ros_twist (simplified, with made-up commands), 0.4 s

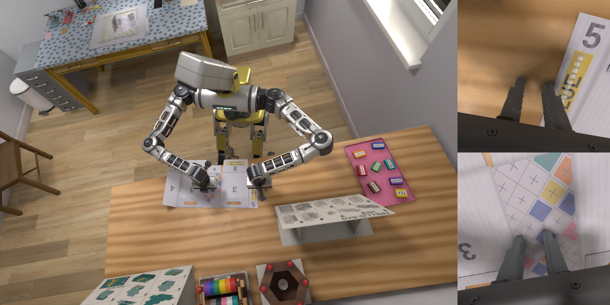R 443 -48 13, 0 0 -100, -17 98 0, 24. L 397 213 14, -2 11 -99, 17 -98 -11, 24. Base. Camera 747 310 1178, -40 -23 -89, -21 97 -16

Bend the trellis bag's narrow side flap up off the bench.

right_twist: {linear: {x: 0.000, y: 0.000, z: 0.000}, angular: {x: 0.00, y: 0.00, z: 0.00}}
right_gripper: {position: 0.024}
left_twist: {linear: {x: 0.001, y: -0.011, z: 0.010}, angular: {x: -0.15, y: -0.04, z: 0.01}}
left_gripper: {position: 0.024}
cmd_vel: {linear: {x: 0.000, y: 0.000}, angular: {z: 0.000}}
